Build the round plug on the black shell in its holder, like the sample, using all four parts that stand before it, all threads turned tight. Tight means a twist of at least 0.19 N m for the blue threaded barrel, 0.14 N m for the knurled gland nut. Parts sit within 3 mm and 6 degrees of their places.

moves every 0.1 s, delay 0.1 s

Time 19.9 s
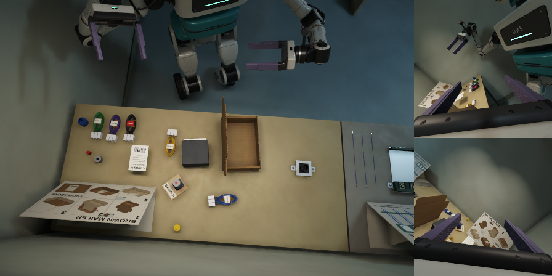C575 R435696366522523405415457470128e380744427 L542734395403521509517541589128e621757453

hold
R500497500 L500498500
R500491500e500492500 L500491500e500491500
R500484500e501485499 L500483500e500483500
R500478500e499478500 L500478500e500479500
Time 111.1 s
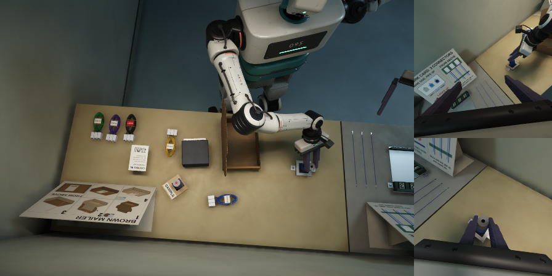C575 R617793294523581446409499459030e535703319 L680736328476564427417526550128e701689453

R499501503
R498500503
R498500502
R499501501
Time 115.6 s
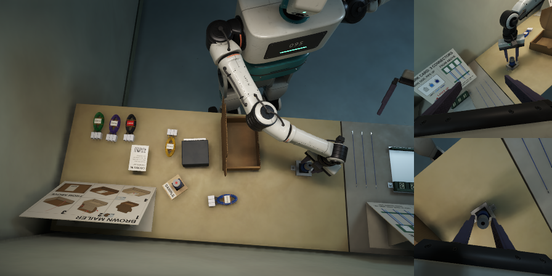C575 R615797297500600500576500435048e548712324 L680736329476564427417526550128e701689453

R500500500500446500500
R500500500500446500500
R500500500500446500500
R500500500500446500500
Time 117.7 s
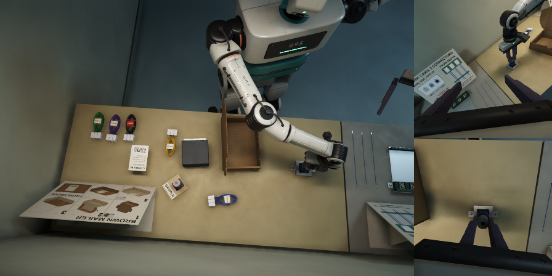C575 R615797297500600500596500471030e548712324 L680736329476564427417526550128e701689453

R500501500500551500500
R500501500499551500500
R500501500499551500500
R499501500500551500500
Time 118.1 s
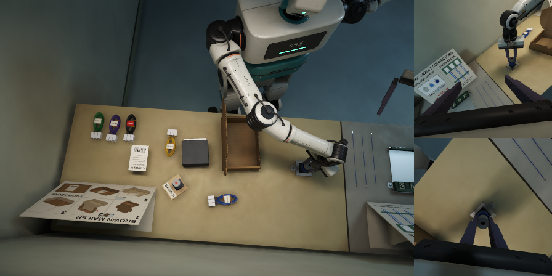C575 R615797297500600500546500411030e548711324 L680736329476564427417526550128e701690453

R499501500500552500500
R499501500500552500500
R499501500500551500500
R500501500500551500500
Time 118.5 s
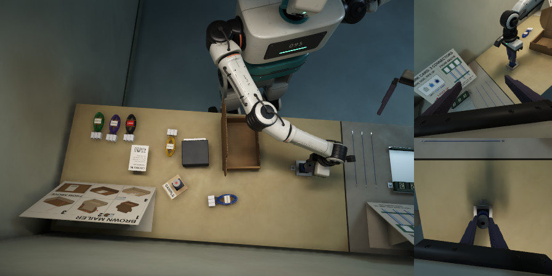C575 R615797297500600500469500405030e548711324 L680736329476564427417526550128e701690453

R500501500500552501500
R500501500500552501500
R499501500500551500500
R499501500500551500500
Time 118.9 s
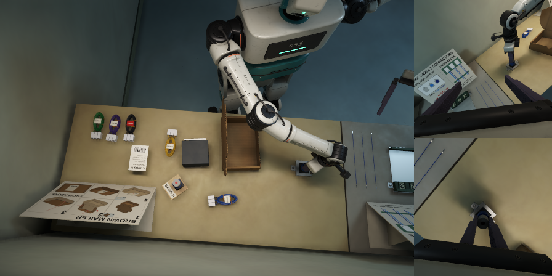C575 R615797297500600500410500456030e548711324 L680736329476564427417526550128e701690453

R500501500500551500500
R500501501500551501500e503496502
R500501501500552501500
R500501501500552500500
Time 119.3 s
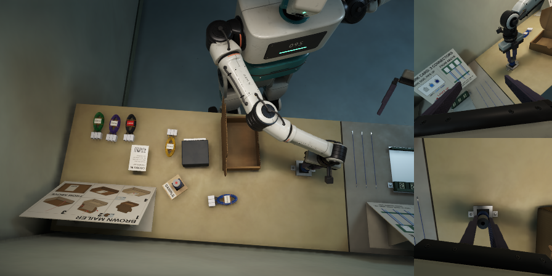C575 R615797297500600500409500541030e549709324 L680736328476564427417526550128e701689453

R500501500500551500500
R500501500501551500500
R500501500500551500500
R500501501500548500500
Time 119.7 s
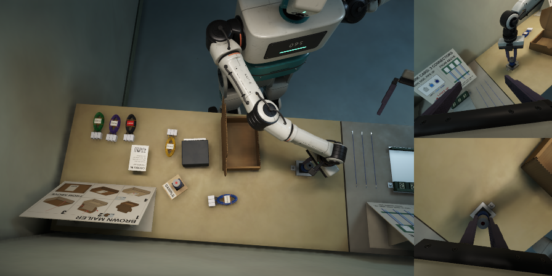C575 R615797297500600500457500590030e549709324 L680736329476564427417526550128e701689453

R500501500500530500500
hold
hold
hold
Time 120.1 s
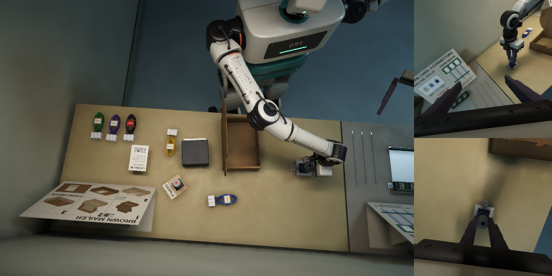C575 R615797297500600500502500600030e549708324 L680736329476564427417526550128e701689453

R500501500500500500516
hold
hold
hold
hold
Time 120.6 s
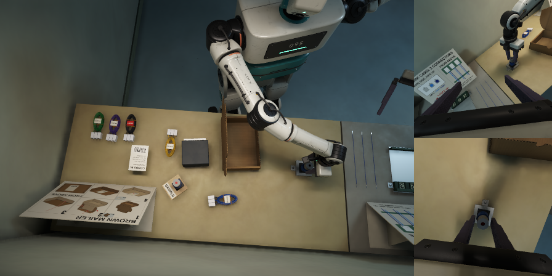C575 R615798297500600500502500600046e549708324 L680736328476564427417526550128e701689453

hold
R501500500500487500500
R500500500500465500500
R500500500500450500500
R500499500500446500500
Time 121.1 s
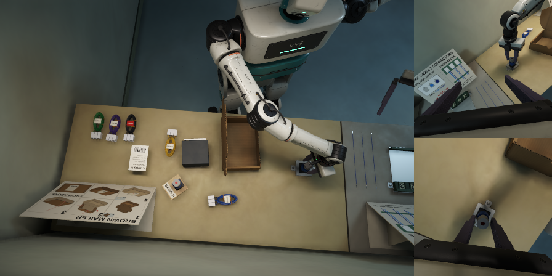C575 R615798297500600500467500594046e549709324 L680736328476564427417526550128e701689453

R500500500500446500500
R500500500500446500500
R500500500500446500500
R500500500500446500500
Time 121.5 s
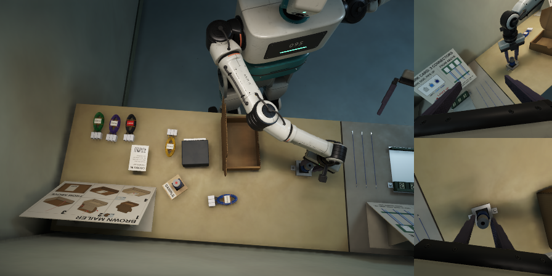C575 R615797297500600500408500539046e548710324 L680736328476564427417526550128e701689453

R500500500500446500500
R500500499500446500500
R500500500500446500500
R500500500500446500500
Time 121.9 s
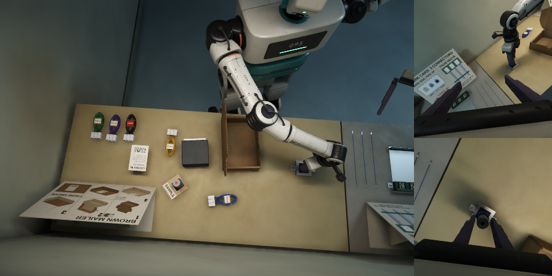C575 R615798297500600500409500458046e548711324 L680736328476564427417526550128e701689453

R500500500500446500500
R500500500500446500500
R500500500500446500500
R500500500500446500500
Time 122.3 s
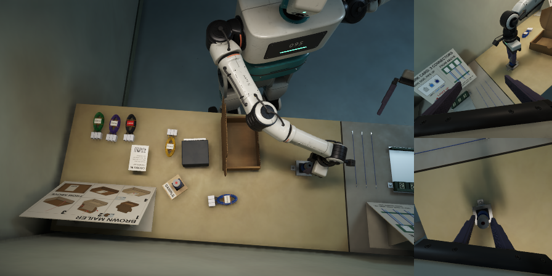C575 R615797297500600500471500404046e548711324 L680736328476564427417526550128e701689453

R500500500500446500500
R500500500500445500500
R500500500500445500500
R500500500500446500500
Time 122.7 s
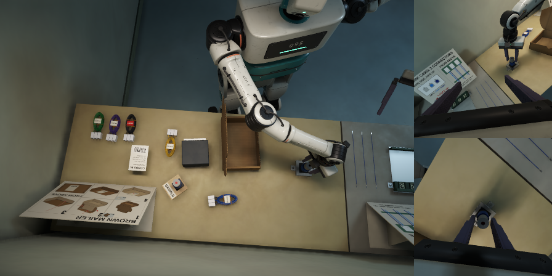C575 R615797297500600500552500415046e548712324 L680736328476564427417526550128e701689453

R500500500500446500500
R500500500500446501500
R500500500500459501500
R500500500500481500500
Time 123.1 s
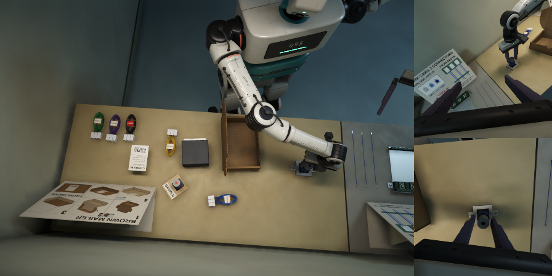C575 R615797297500600500598500478046e548712324 L680736328476564427417526550128e701689453

R500500500
hold
R501499500500500500460
R500499500500500500460
R500500500500500500460
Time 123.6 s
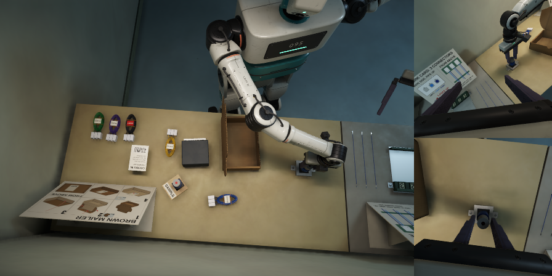C575 R615797297500600500599500488046e548713324 L680736328476564427417526550128e701689453

R500500500500500500460
R500500500500500500490
R500500500500500500490
R500501500500513500490
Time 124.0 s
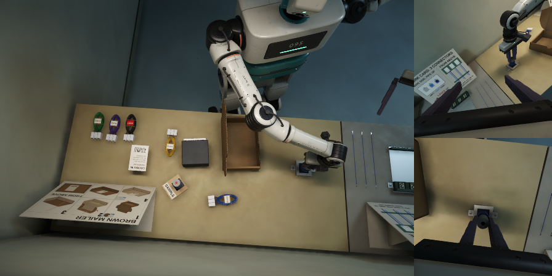C575 R615797297500600500599500488030e548712324 L680736328476564427417526550128e701689453

R500501500500535500500
R500502500500549500500
R500502500500553500500e500496501
R500502500500554500500
